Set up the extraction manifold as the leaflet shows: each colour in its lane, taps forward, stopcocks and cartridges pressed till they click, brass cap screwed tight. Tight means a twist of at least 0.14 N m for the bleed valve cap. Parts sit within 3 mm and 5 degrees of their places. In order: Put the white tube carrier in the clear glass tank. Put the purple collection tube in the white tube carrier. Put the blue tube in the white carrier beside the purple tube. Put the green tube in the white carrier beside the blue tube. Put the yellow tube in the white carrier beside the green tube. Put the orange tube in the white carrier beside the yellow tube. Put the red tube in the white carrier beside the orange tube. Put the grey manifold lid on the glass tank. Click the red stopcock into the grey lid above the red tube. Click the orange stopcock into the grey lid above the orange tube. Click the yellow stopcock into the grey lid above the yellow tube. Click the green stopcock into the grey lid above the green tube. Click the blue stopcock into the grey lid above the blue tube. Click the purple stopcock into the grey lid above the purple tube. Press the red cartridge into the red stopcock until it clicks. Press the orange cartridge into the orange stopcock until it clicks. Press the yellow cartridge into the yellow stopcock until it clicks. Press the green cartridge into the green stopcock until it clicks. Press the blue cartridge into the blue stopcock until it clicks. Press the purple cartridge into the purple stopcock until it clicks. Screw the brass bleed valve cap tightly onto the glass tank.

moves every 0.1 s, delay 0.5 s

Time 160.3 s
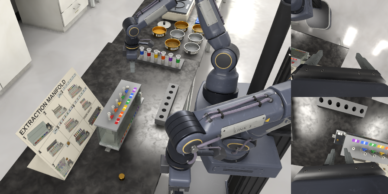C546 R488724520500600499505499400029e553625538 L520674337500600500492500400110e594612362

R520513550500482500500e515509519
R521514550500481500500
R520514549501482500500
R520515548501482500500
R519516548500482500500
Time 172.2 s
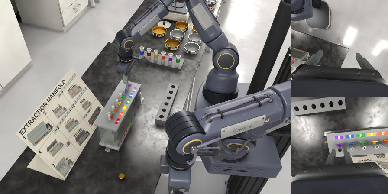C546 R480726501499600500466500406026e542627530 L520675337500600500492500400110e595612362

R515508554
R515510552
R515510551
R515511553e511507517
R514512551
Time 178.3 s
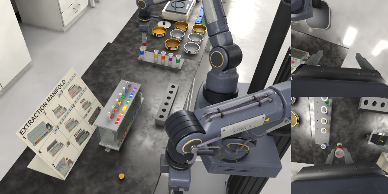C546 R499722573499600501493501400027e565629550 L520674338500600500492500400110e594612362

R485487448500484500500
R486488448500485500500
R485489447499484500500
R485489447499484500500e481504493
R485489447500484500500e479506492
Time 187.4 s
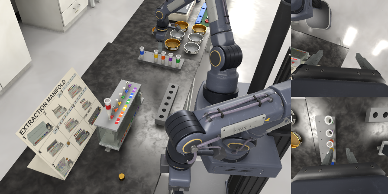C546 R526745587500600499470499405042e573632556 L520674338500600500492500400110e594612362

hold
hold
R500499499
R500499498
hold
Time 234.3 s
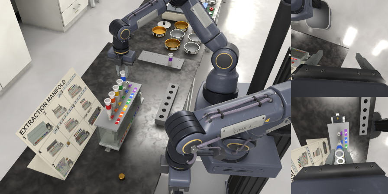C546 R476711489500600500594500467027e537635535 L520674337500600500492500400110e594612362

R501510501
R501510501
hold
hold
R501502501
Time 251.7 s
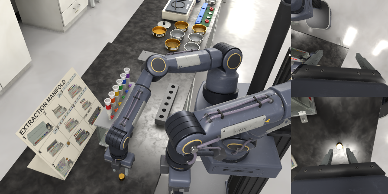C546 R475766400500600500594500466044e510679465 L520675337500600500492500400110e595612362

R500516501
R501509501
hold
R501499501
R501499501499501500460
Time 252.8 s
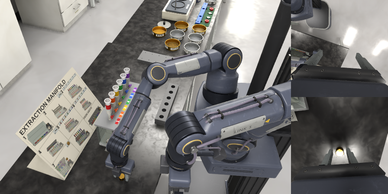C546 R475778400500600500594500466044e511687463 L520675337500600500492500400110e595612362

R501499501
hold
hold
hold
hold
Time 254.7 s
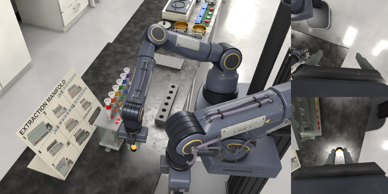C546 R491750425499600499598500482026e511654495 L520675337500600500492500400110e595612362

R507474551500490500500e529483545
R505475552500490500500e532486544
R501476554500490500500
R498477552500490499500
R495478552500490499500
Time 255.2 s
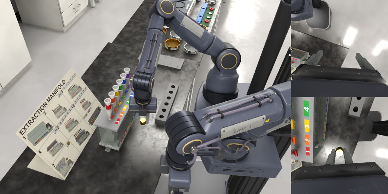C546 R499735450500600500600500500026e523641519 L520675337500600500492500400110e594612362

R492480552501491500500
R488481553501491500500e529497523
R486483551500491500500e523501520
R482486553500490500500e519503518
R481489551500490500500e513505515
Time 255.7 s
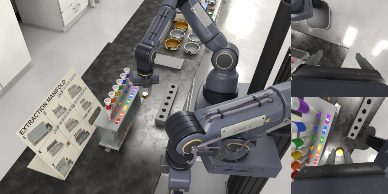C546 R500723477500600499598500518026e542634539 L520674337500600500492500400110e594612362

R482496543501492500500e505509512
R483504536501493501500
R489515523
R496525509
R500533502
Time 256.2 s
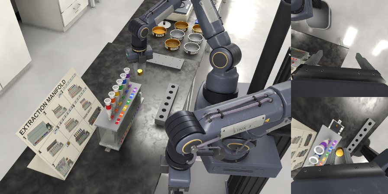C546 R492714505500600499594500535026e554634550 L520674337500600500492500400110e594612362

R501537500
R501538500
R501538500500499500500e487521507
R501534499
R501528499
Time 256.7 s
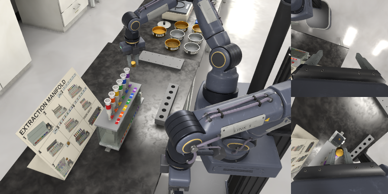C546 R486722518500600500591500542026e552641554 L520674337500600500492500400110e594612362

R501515500
hold
hold
hold
R501507499
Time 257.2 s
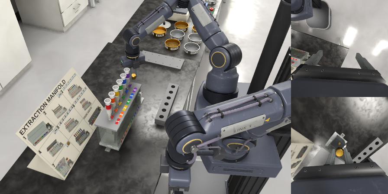C546 R486741518501600500590500543026e545650556 L520674338500600500492500400110e594612362

R501515499
R501518499
R501515500
R501512500
R501509500500500501500
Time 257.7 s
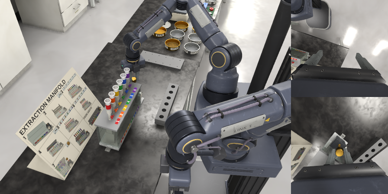C546 R486745518500600500590500543026e545651556 L520674337500600500492500400110e594612362

R500507500
R501506500
R501506500
R501505500
R501503500
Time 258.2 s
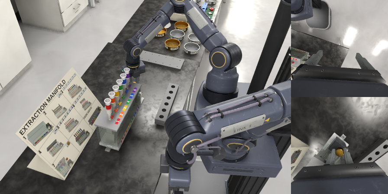C546 R486753518500600500590500543026e542655557 L520674337500600500492500400110e594612362

hold
hold
R501500500500521500500e499500499
R502500501500541500500
R502500501500550500500
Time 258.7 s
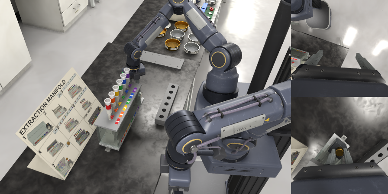C546 R486756518499600500590501543026e541656557 L520674337500600500492500400110e594612362

R502500501500550500500
R502500501500549500500e498493494
R502500501500550500500
R502500501500551500500
R502500500500549500500
R502500500500551500500e497493492
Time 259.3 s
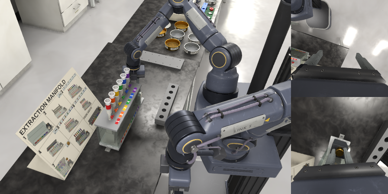C546 R486756518499600500599501488026e540653554 L520674337500600500492500400110e594612362

R502500500500549500500
R502500500500549500500
R502500500500550500500
R502500500500551500500
R502500500499550500500e497494491
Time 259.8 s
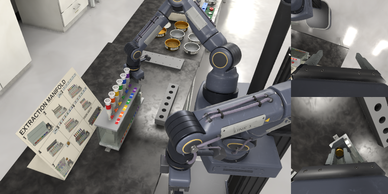C546 R486756518499600500551501414026e539649550 L520674337500600500492500400110e594612362

R502500500499550500500
R502500500500550500500
R502500500500550500500
R502500500500546500500e496495491
R502500500500530500500
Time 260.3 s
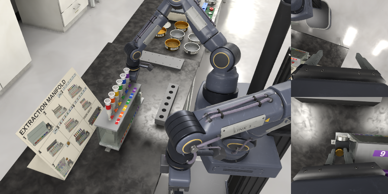C546 R486756518500600501462501407026e537644544 L520674337500600500492500400110e595612362

hold
hold
hold
R502500500500500500510
R502500500500500500507
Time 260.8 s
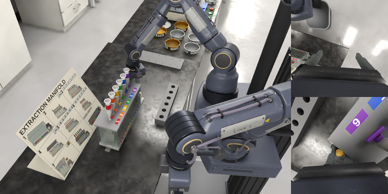C546 R486756518500600501405500468026e535640539 L520674337500600500492500400110e595612362

hold
hold
hold
hold
R500494500500498500500
R500485501500495500500
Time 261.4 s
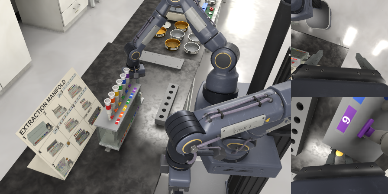C546 R486756518500600501404500473027e535640539 L520674337500600500492500400110e595612362

R501483502500485500500
R502490503500468500500
R502497504499454500500
R501499502499448500500e505510515
R501499501500445500500
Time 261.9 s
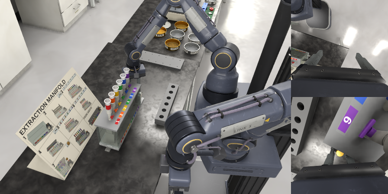C546 R486755518500600501404501471033e537639539 L520674337500600500492500400110e594612362

R501499500501444500500
R501500500500444500500e502511512
R501500500500444500500
R500500501500445500500
R501499500500445500500e503512512
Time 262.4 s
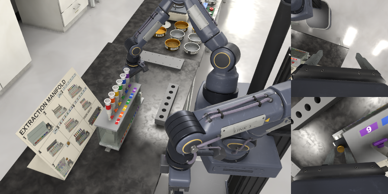C546 R487751519500600500446500416033e540641545 L520674337500600500492500400110e594612362

R501499500500444500500
R501500500500444500500
R501500500500445500500e502512510
R500499500500444500500
R500500499500446500500
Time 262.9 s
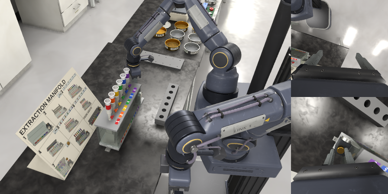C546 R487751519500600500545500411033e542647551 L520674337500600500492500400110e594612362

R500500497500450501500
R500505496500461500500e499513506
R500513497500478500500
R500514499500492500467
R501507500
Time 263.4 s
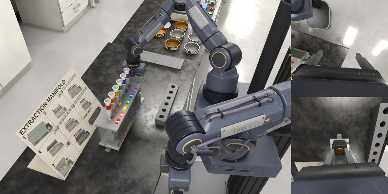C546 R487751519500600500600500491033e543652556 L520674337500600500492500400110e594612362

hold
hold
hold
hold
R501499500500511500500
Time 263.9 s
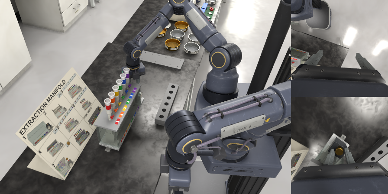C546 R486756518500600500592500538033e541658557 L520674337500600500492500400110e594612362

R501499501500530500500
R501499501500544500500
R501499501500548500500e498492495
R501499501500550500500
R501499501500550500500
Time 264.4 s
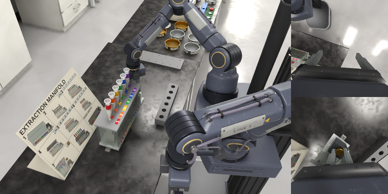C546 R486756518500600500593500537026e541657557 L520674337500600500492500400110e594612362

R501499501500548500500e498492493
R501499501500550500500
R502499501500549500500
R502499501501549500500e497492492
R502499501501549500500
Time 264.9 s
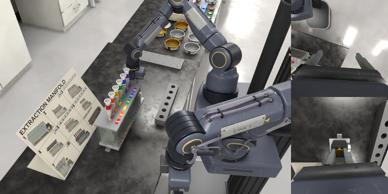C546 R486756518500600500591500458026e540652554 L520674337500600500492500400110e594611362

R502499501500548500500
R502499501500549500500
R502499501500549499500
R502499501500549499500e497493490
R502499500500549500500
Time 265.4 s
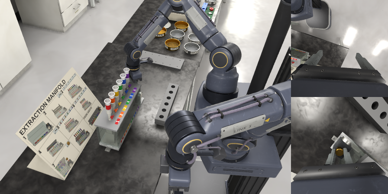C546 R486756518500600500523500403026e539648550 L520674337500600500492500400110e594612362

R502499500500550500500
R502499500500550500500e496493489
R502499500500539500500
R502499500500520500500
hold
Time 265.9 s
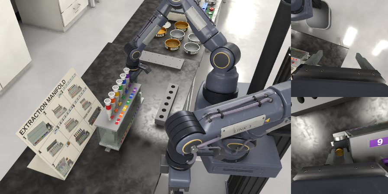C546 R486756518500600500438500421026e537643544 L520675337500600500492500400110e595612362

hold
R502499500500499500510
R502499500500499500507
hold
R501499500
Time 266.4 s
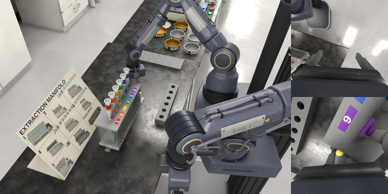C546 R486756518500600500404500473026e536641540 L520674337500600500492500400110e595612362

R500498500500499500500
R500491500500496500500
R501484501500490500500
R502487502500474500500
R502494503500459500500
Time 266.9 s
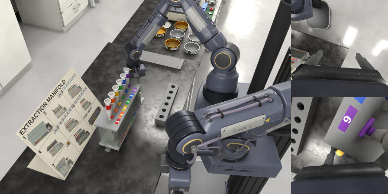C546 R487756518500600500404500472033e536641540 L520674337500600500492500400110e595612362

R502499503500449500500e505510514
R501500501500445500500
R501500501500445500500
R501499500500445500500e502511513
R501499500500445500500
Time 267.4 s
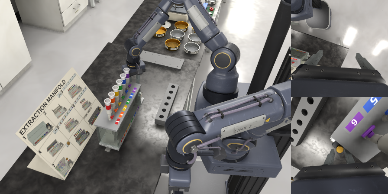C546 R487751519500600500419500441033e539639542 L520674337500600500492500400110e594612362

R501500500500445500500
R500500500500444500500
R500499500500445500500e503512511
R501499500500445500500
R501499500500444500500
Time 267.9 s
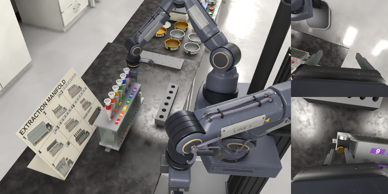C546 R487751519500600500507500400033e541645550 L520674337500600500492500400110e594611362

R501499500500444501500e503511509
R501500500500445501500
R500500498500448500500
R500501496500455500500e498512505
R500509497500471500500
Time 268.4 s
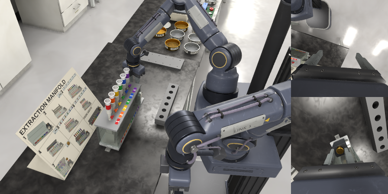C546 R487751519500600500588500453033e542650554 L520674337500600500492500400110e594612362

R501515499500487500468
R500512499
hold
hold
R501500500500503500500
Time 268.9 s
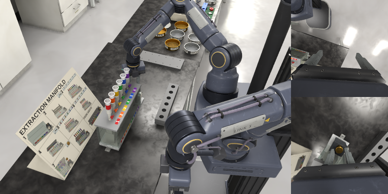C546 R486753518500600500594500535033e542657558 L520674337500600500492500400110e594612362

R501500500500520500500
R501500501500538501500
R501500501500547500500e499492495
R501500501500549500500
R501500501500549500500e498492494
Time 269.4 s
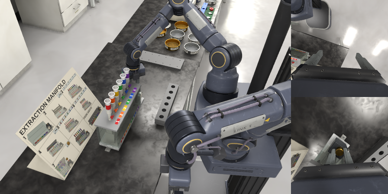C546 R486756518500600500593500536026e541658558 L520674337500600500492500400110e594612362

R501500501501548500500
R501500501501550500500e497492493
R501500501500550500500
R501500501500549500500
R502500501500550500500
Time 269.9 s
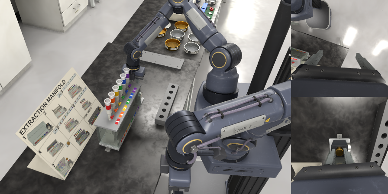C546 R486756518500600500591500458026e540654555 L520674337500600500492500400110e594612362

R502500501500548500500e498492492
R502500501500549500500
R502500501500549500500
R502500501500548499500e496493491
R502500500500548499500
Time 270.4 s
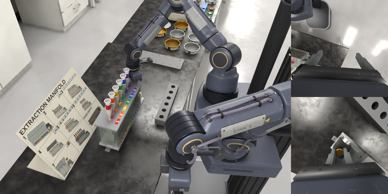C546 R486756518500600500523500403026e539649550 L520675337500600500492500400110e594612362

R502500500500549500500
R502500500500550500500e497493490
R502500500500545500500
R502500501500528500500
R502500500500511500500
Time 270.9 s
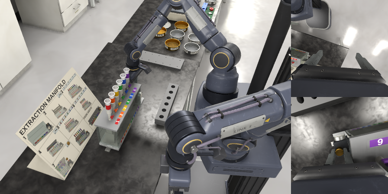C546 R486756518500600500439500421026e537644545 L520674337500600500492500400110e594612362

hold
hold
R502500500500500500510
R502500500500500500507
hold
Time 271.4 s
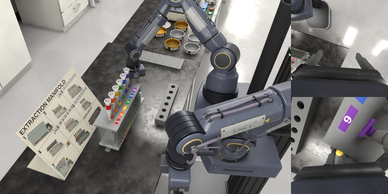C546 R486756518500600500404500472026e536641541 L520675337500600500492500400110e595612362

hold
R500498500500498500500
R500490500500495500500
R501483501500490500500
R502486502500475500500
R502494503500459500500e506506512
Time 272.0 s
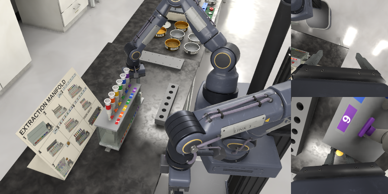C546 R487756518500600500404500473033e536641541 L520674337500600500492500400110e595612362

R501500502500450500500e504511515
R501500502500447500500
R501499501500444500500
R501499500500443500500
R501500499500445500500e502512512
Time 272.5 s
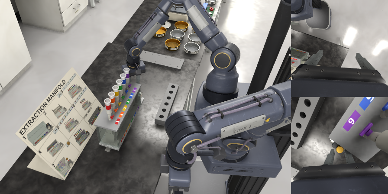C546 R487751518500600500415500448033e540640544 L520674337500600500492500400110e594612362

R501500500500445500500
R501500501500444500500
R500499500500445500500e503511510
R500499499500445500500
R501500500500445500500
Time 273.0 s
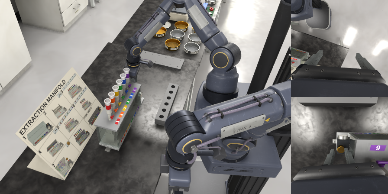C546 R487751519500600500497500400033e541646550 L520674337500600500492500400110e594612362

R501500500500446500500e503511509
R501499500500445500500
R500500498500449500500
R499502496500455501500e499511505
R500509497500470501500e497513505
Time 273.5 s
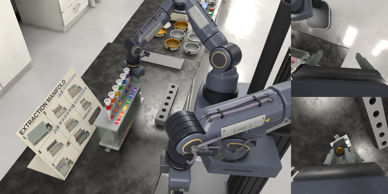C546 R487751519500600500584500445033e542651555 L520674337500600500492500400110e594612362

R501515499500487500467e495513503
R501511499500496500500
R501504499
hold
hold
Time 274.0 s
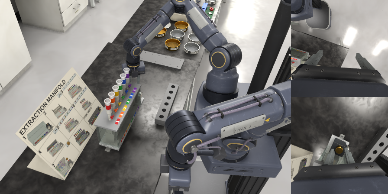C546 R486752518500600500595500532033e543657558 L520674337500600500492500400110e594612362

hold
R501499501500503500500
R501499501500520500500
R501499501500539500500
R501499501500548500500e498492495
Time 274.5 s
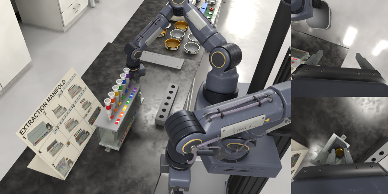C546 R486756518500600500592500538026e541659559 L520674337500600500492500400110e594612362

R501499501500550500500
R501499501500550500500
R501499501500550500500e498493494
R502499501500549500500
R502499501500550500500
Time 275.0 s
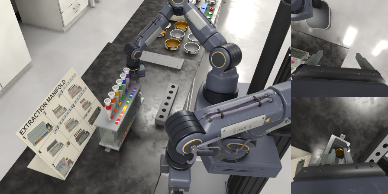C546 R486756518500600500600500503026e541657557 L520674337500600500492500400110e594612362

R502499501500549500500
R502499501500551500500e497492492
R502499501500550499500
R502499501500549499500
R502499501500549500500
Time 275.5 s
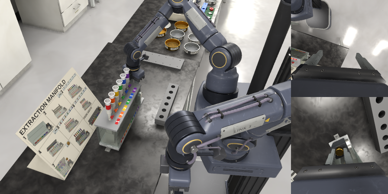C546 R486756518499600500564500423026e540652553 L520674337500600500492500400110e595612362

R502499500500549500500e498492491
R502499500500550500500
R502499500500550500500
R502499500500549500500e496493491
R502499500500546500500
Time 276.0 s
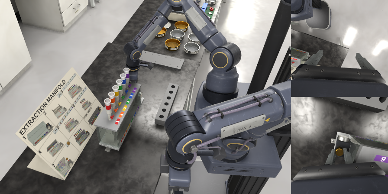C546 R486756518500600500479500402026e538647548 L520674337500600500492500400110e595612362

R502499500500529500500
R502499500500511500500
hold
hold
R502499500500499500510
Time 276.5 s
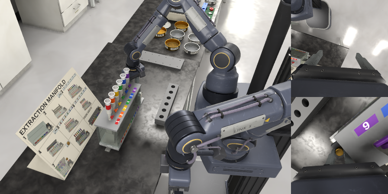C546 R486756518500600501410500456026e536643543 L520674337500600500492500400110e595612362

R502499500500499500507
hold
hold
R500498500
R500491500500496500500
R501483500500490500500
